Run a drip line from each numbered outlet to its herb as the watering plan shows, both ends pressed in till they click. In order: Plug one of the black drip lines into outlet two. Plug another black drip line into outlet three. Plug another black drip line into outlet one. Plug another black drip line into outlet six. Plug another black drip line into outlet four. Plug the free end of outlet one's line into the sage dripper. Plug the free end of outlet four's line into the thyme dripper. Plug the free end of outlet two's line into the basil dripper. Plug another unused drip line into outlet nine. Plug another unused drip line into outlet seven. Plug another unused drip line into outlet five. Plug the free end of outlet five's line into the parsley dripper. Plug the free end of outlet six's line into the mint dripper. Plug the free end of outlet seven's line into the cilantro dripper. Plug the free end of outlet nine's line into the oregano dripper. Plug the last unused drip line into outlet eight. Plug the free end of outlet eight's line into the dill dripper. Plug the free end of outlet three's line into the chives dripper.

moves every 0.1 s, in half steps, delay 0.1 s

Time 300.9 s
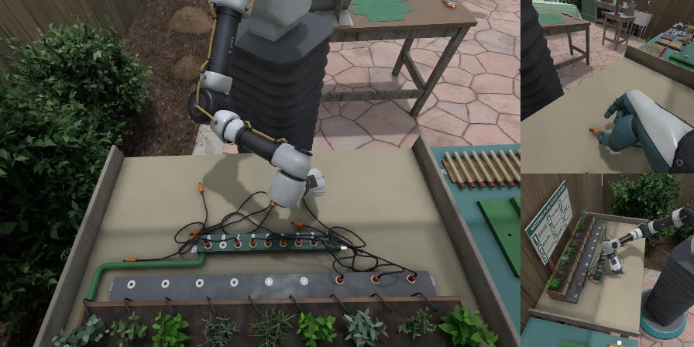C556 R525676361483590541593502536015t515525625i515569625m506543574r490540566l479539559e463625393

R502516502
hold
hold
hold
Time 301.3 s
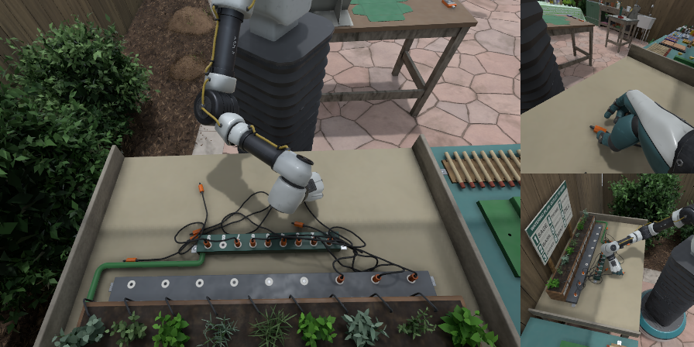C556 R525680361483590541593501537015t515525625i515569625m506543574r490540566l479539559e465627394

hold
hold
R500496502
hold
R500496502
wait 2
R500506502
R498514500
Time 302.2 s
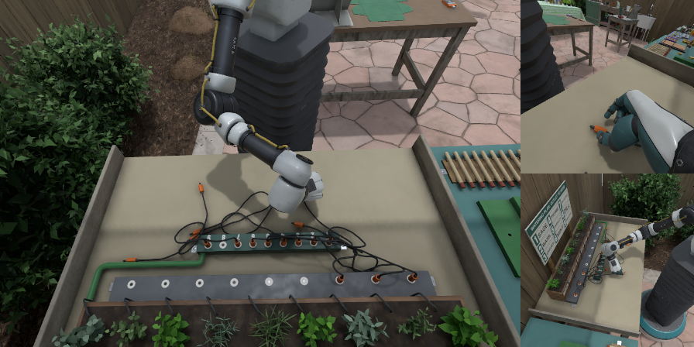C556 R524680361483590541593501537015t515525625i515569625m506543574r490540566l479539559e465627393

R498522500
R498522500t500505500i500496500
R498520500500502500500
R498512500t500505500i500496500
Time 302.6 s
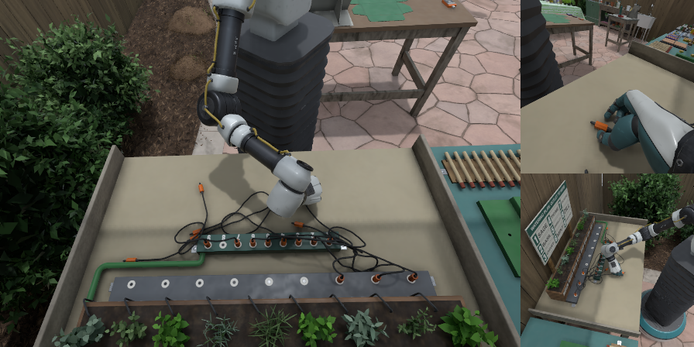C556 R524685361483590541593501537012t515528625i516567625m506543574r490540566l479539559e467628394

R500506502t500505500i500495500
hold
Rt499505500i500495500
Rt499506499i500495500
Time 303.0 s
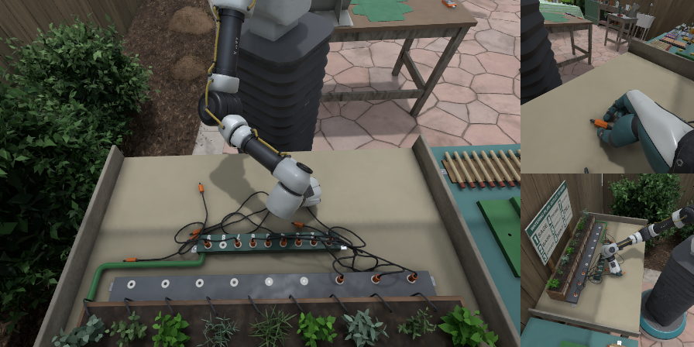C556 R524685360483590541593501536007t516531625i516562625m506543574r490540566l479539559e468628394

Rt498507499i500495500
Rt498507499
Rt499505499i501496499m500500499
Rt499510497i501493497m500500497r500500497l500500498
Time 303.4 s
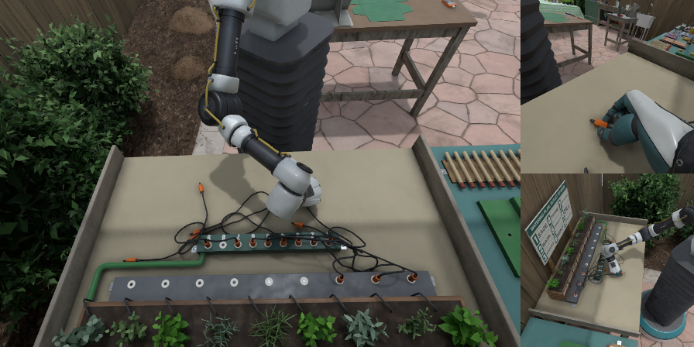C556 R524685360483590541593501536003t516533625i516559626m506543574r490540566l479539559e468628394

Rt499511496i501491496
R501496504t500515495i502488495m500500497r500500497l501500497
R501486506t500516494i502486495m500500497r500500497
R499470504500500500500t500514495i502488496m500500497r500500497l501501497
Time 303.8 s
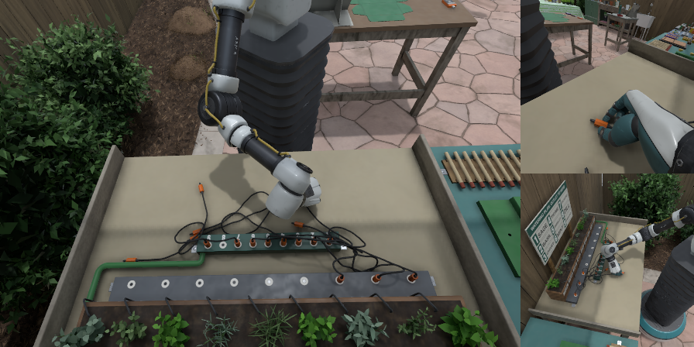C556 R524685360483590541593501536002t516534625i516558625m506544571r490540563l479539557e468628394

R498456500498500502500t500509498i501492498m500500497r500500497
R494452491492502507500t500507498i501493498m500500497r500500497l500500498
R490456479485506511500m500500497l500500498
R484460470476512517500m500500497r500501498l500501498
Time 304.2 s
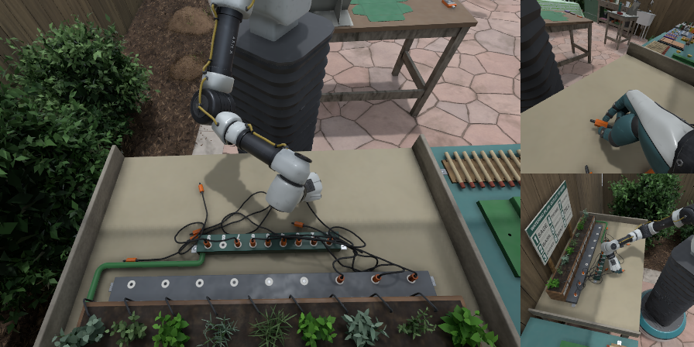C556 R523678359481591538593505535003t515534625i516559626m506544568r490540560l479540554e463626393

R479460465472514518500l500501499
R476458460469514520500
R474460458467516522500t501508498r499502499
R473460455465518521500
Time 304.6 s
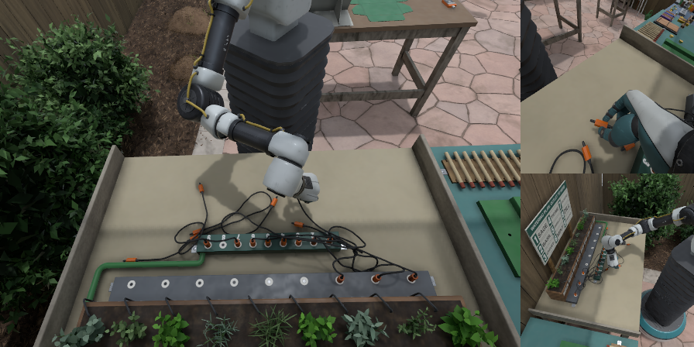C556 R518670351472594522594523524003t515534625i516559626m506544565r490541558l479541553e456620391

R471462455463518521500
R469464455463518519500
R469466455463518519500
R467468454464520517500
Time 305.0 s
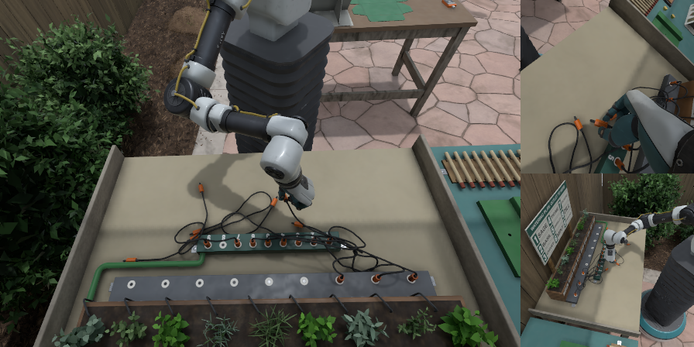C556 R511663340461592502592539504003t516534625i516559626m506544565r490542557l479541552e450614389

R467470454462520516500
R463472451462520514500t502507498m500500499l500501500
R463476453463518512500t502508498
R461480451461518512500
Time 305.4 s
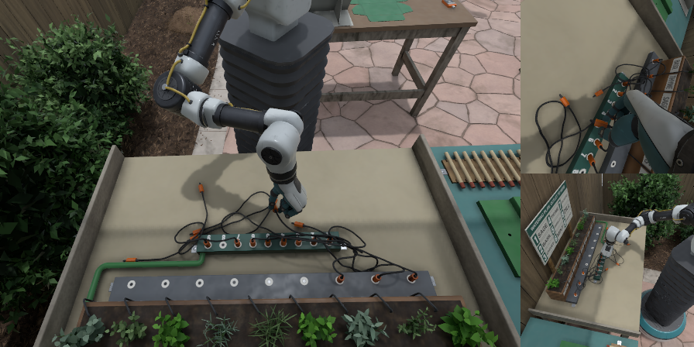C556 R504658330451586486586546480003t516534625i516559626m506544565r490542557l478541552e445610388

R459484450459520512500
R456488450459520510500t501510497i502491497m500501499r500500499l500500499
R454490449459518510500t501511496i502489496
R451494451458516507500t501513496i502488496
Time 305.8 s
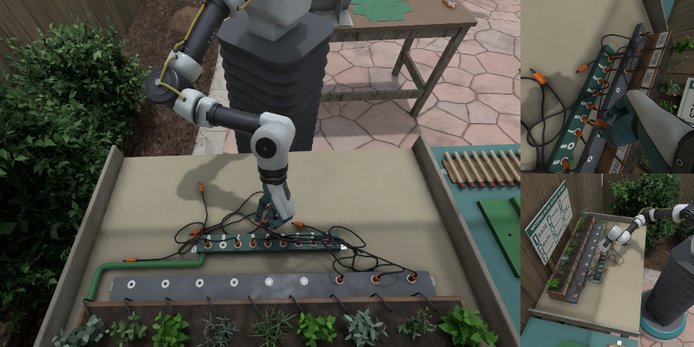C556 R495655319442576471579543456003t516534625i516558625m506545564r490542557l478542552e441607390

R447498450458516505500t502514495i502487495m500500499r500501499
R441500451456514505500t502516495i502486495
R437502450456514503500
R430506452457510501500
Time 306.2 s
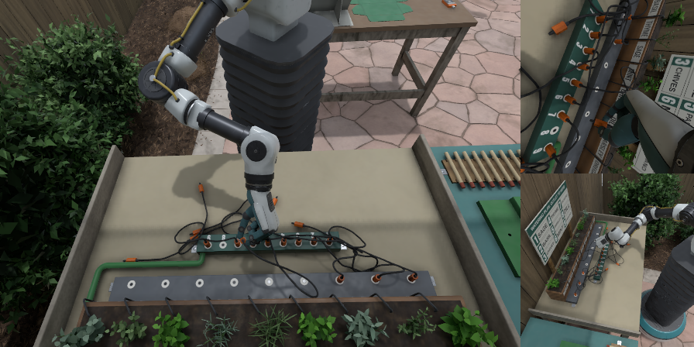C556 R483654307436563457572529437002t516534624i516558625m506545563r490543556l478542551e436606392

R424508453457506499500
R419510456459500500500
R419510458465496499500
R424510465474494499500
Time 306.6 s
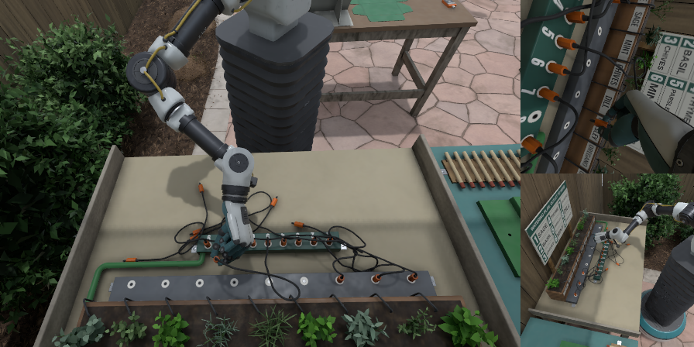C556 R468656297435550443570510429002t516534624i516558625m506545563r490543556l478542551e430600395

R434514472482492496500t501510497i501490496l500500499
R453522482488494498500t501506498i501493498
R479538493m500500501l501500500
R500546502t501507498r500499501l501500501
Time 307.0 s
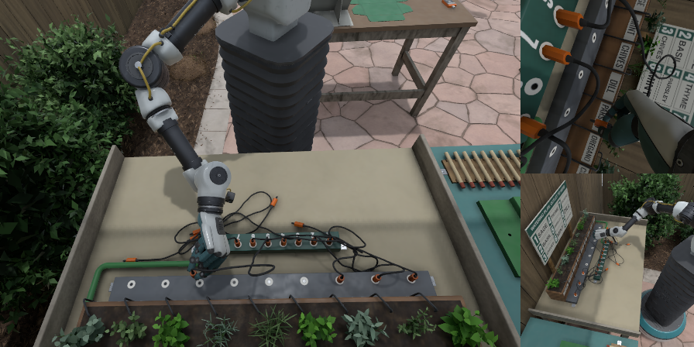C556 R456660291438544435573500431003t516534624i516559625m506545563r490543556l478542551e428596395

R506544501i501493498
R504534501
R504524501
R503514503
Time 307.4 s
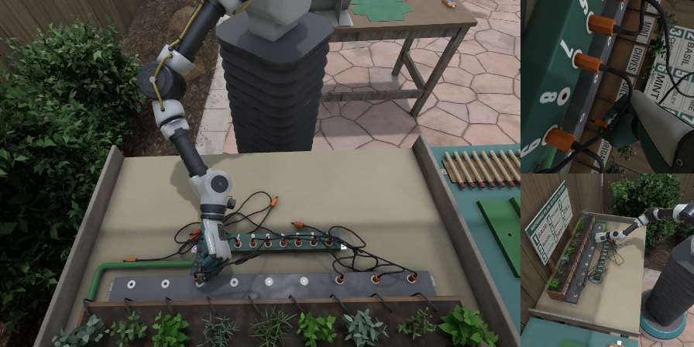C556 R456669291438544435573500431003t517533624i516559626m506545564r490542557l478542552e432610401

hold
Rt499508498m500499501r500500501
R502496500
hold
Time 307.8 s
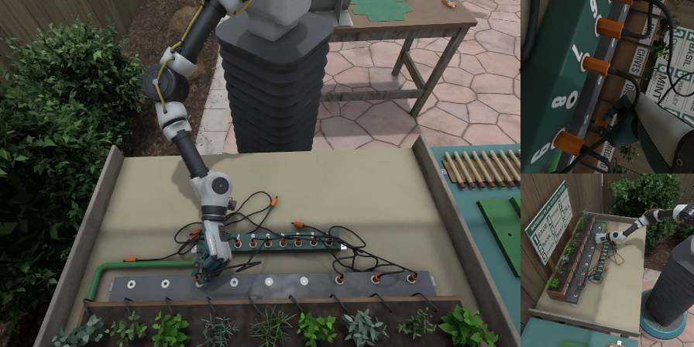C556 R456671292438544435573500431003t516534624i516559626m506544564r490542557l478542552e434612402

hold
hold
hold
hold
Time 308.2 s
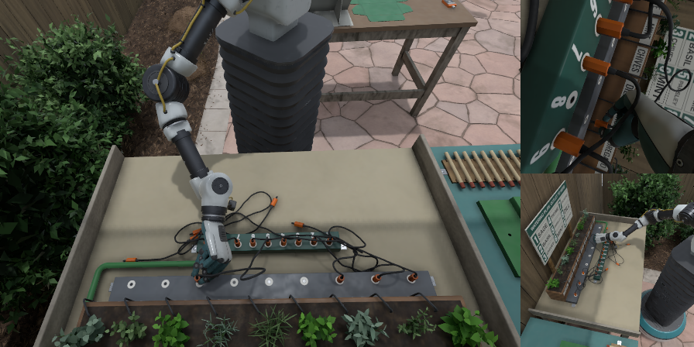C556 R456671291438544435573500431002t515534624i516559626m506544565r490542558l478542552e434612402

R504494501
hold
hold
hold
R502498500499500496500
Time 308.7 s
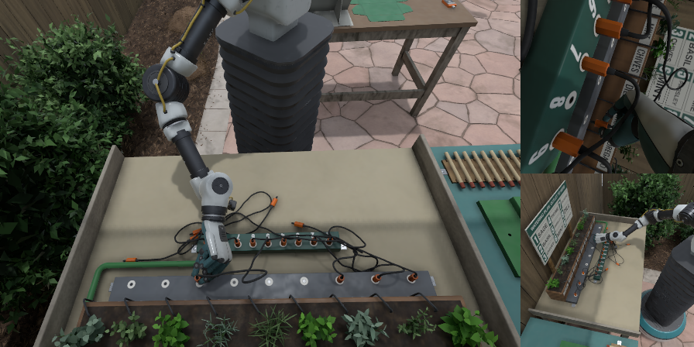C556 R456671291438544435573500431002t515534624i516559626m506544565r490542558l478542552e434612402

R498500500496500491500
R496502499496500489500
R496504499496500489500
R500504500
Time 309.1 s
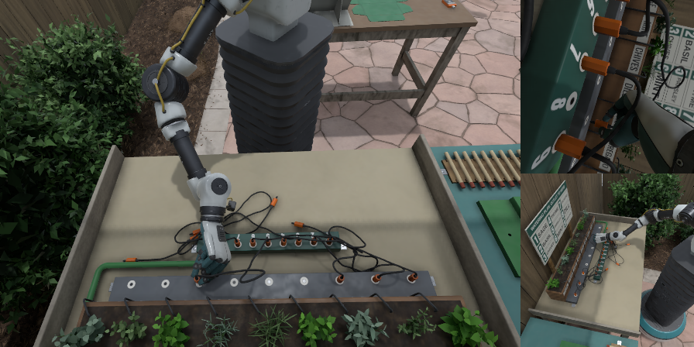C556 R456671291440545434573495431002t515534624i516559626m506544565r490542558l478542552e433612401

R502504502
R503504503
R502504500
R502502500
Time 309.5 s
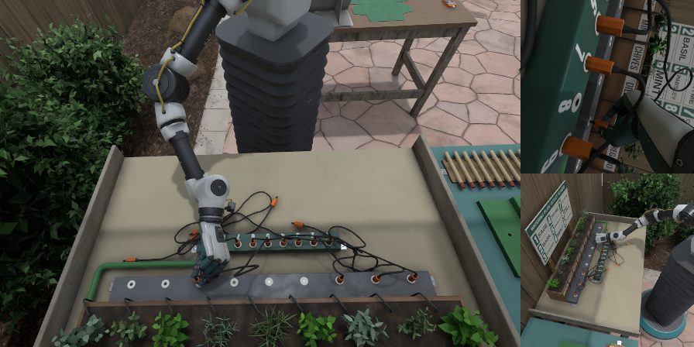C556 R455673291442547433572492431002t515534624i516559626m506544565r490542558l478542552e434613402

hold
R502500502
hold
R502502500t501509498i501492498
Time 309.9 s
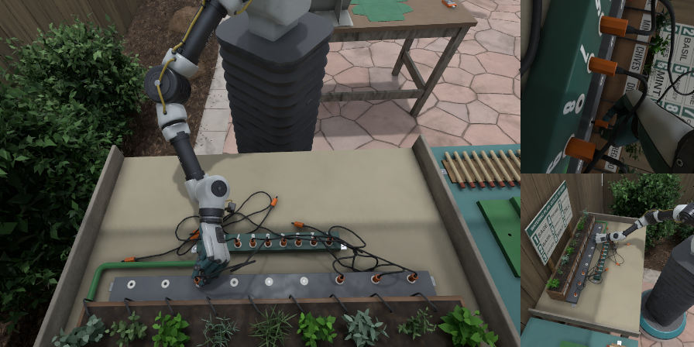C556 R455674291442547433572492431002t514534624i516559626m506544565r490542558l478542552e435614402

R502504500t502510497i502490497m500501499r500500499
R502504500t502512497i502488496
R502506502t503513496i502486495r500501498
R502508502t503514496i502485495m500500499l500500499
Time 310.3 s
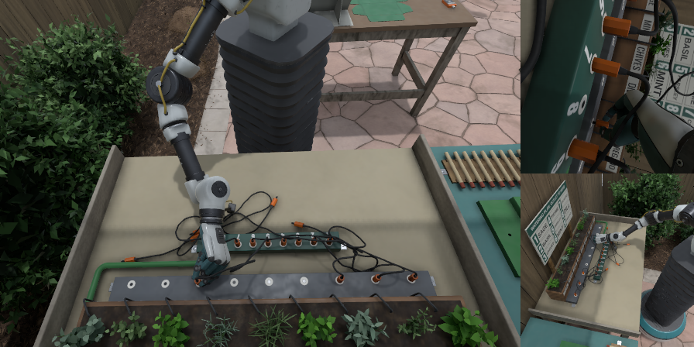C556 R455675291442546433572492432002t513535624i516559626m506545564r490542557l478542552e435614402

R502508502t504516495i503484494
R502506502
hold
R500506502500500498500
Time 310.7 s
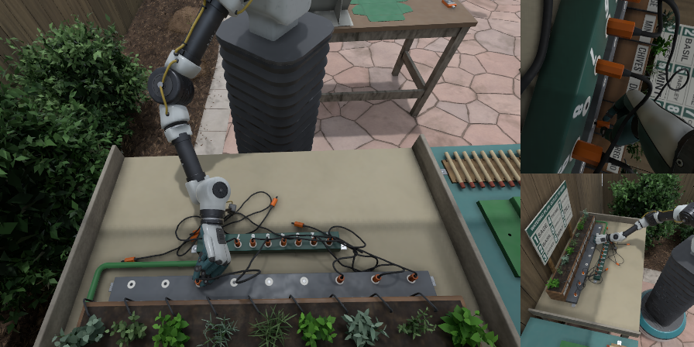C556 R455675291442546433572492432001t511536624i516559626m507545563r490543556l478542551e436615402

hold
hold
hold
R500504502
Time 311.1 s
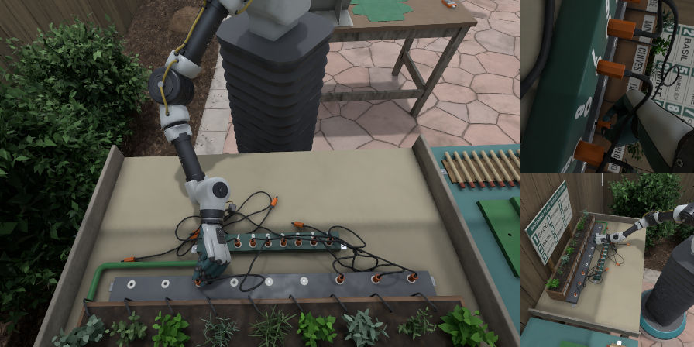C556 R455676291442547433573491432001t510536624i516559626m507545563r490543556l478542551e436615402

R497506503t507522491i504477490
R497510505t508527489i505472487
R494512507
R494514509t508527489
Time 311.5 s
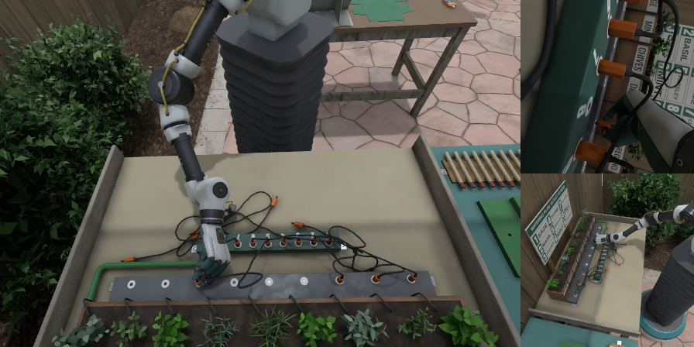C556 R455676291442546433573491432000t509537623i516559626m507545563r490543556l478542551e436615402

R492516509
R492518507
R492518507t510526489i506470486
hold
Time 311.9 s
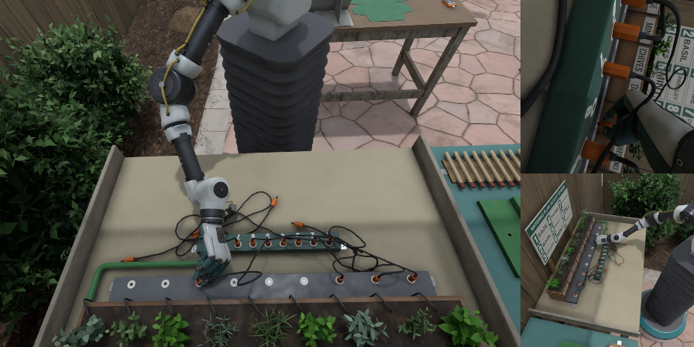C556 R455677292443546432573491432000t507539623i516559626m507545563r490543556l478542551e436616403

Rt509521491i505476488
Rt506512495i503483492
Rt506507498i502488495m500500501r500499501l501500501
Rt505501500i500494498m500500503r500499502l501499502
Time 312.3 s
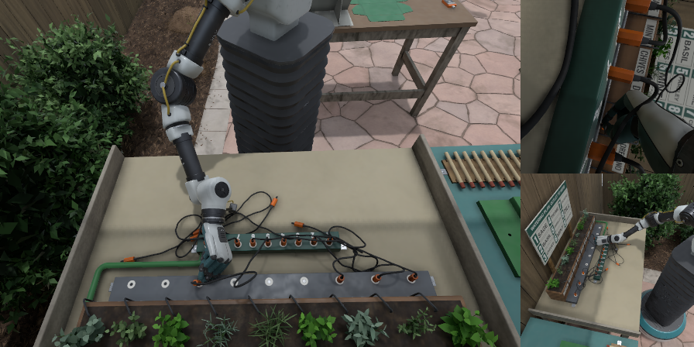C556 R456679293443547432573491432000t510546621i517553624m507545563r490543556l478542551e437617403

Rt505499501i499496499
R493496496t505494501i499503500r500498503l500500503
R493490496t504488502i498511501m500498505r500498506l500499503
R495484495t504487502i498513502m500499504r500499504l500498506
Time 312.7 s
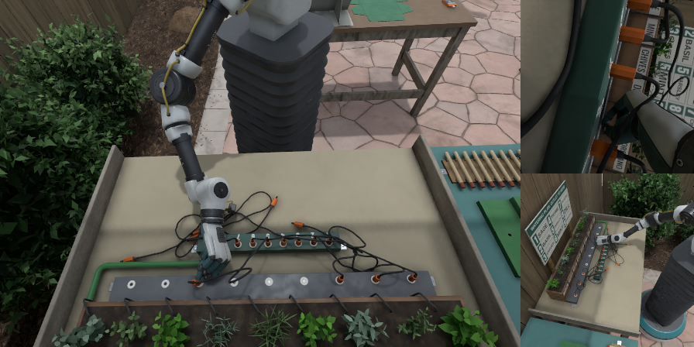C556 R455679293443547433573491432000t511542622i517551624m507545566r490542558l478541553e436617403

R497474493i497514502r500500503
R502462492t501494501i497515503m500500502r500500502l501499504
R505464495t500506500i500498500m500500505r500500503
R507464497i501495500
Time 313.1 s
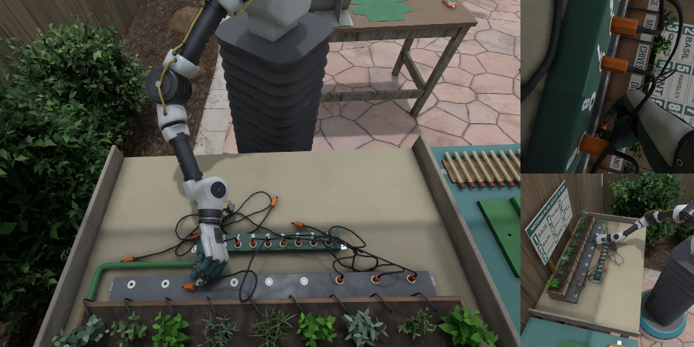C556 R454676292442547433572492432010t515529624i515566625m507543570r490540563l478539559e434614402

R507474497
Rt500505500i501495500r500500501
R504494501t500504500i500495500
Rt500504500i500495500
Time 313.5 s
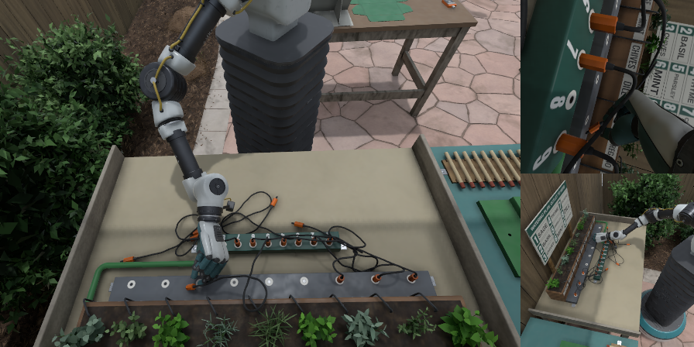C556 R455671291442547433572492432000t515537624i516560625m507543574r490540566l479539560e433611401

Rt500504500i500495500
Rt500504500i501495500
Rt500505500i501495500
Rt500505500i501494499
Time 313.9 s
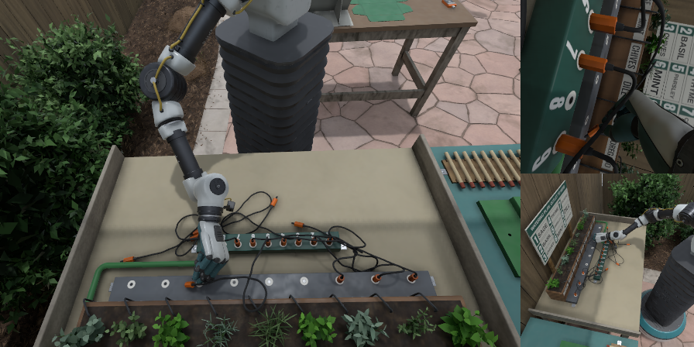C556 R455671291442547433572492432000t515541625i516555626m507543574r490540566l479539560e433611401

Rt500505499i501493498
Rt500504498i501494498
Rt500509497i501490497m500500498r500500498l500501498
Rt501514495i502486495m500500497r500500497l500500497
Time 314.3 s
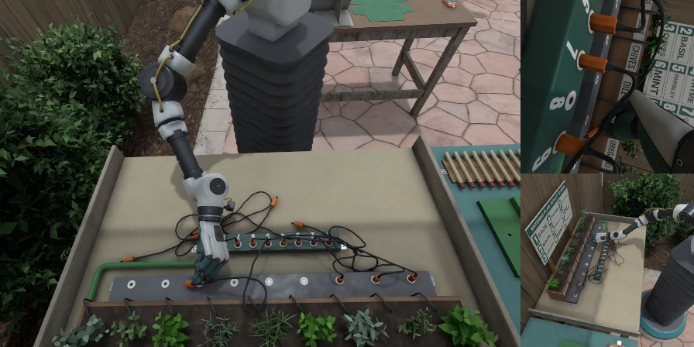C556 R455671291442547433572492432000t515542625i517553626m507543574r490540566l479539560e433611401

Rt501515494i502485494m500500497l501500497
Ri503485494m500500497r500500497l501500497
Rm500500497r500500497
Rm500500497r500500497l500500497
